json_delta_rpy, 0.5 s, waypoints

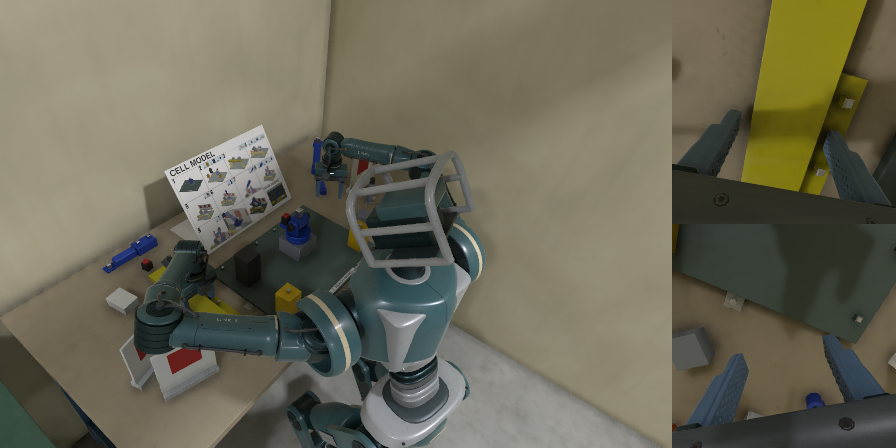R 580 -229 116, 0 0 -100, 62 78 0, 68. L 459 329 22, 0 0 -100, 26 -96 0, 75. Base. Camera -337 567 1029, 55 -51 -65, -62 -78 9

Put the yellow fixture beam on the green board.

{"right": {"position": {"x": -0.1, "y": -0.2, "z": -0.2}}, "left": {"position": {"x": -0.1, "y": 0.1, "z": 2.0}, "grip": 0.46}, "base": {"forward": 0.0, "left": -0.1, "turn_left": 0.0}}
